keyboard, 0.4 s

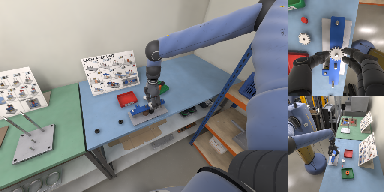R 48 574 521, 0 100 0, 44 0 -90, 40, tips 0 -31 176, 15 31 178, -15 31 178. Base. Camera 674, 0 70 72, 100 0 0

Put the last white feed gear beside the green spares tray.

> r17 x15
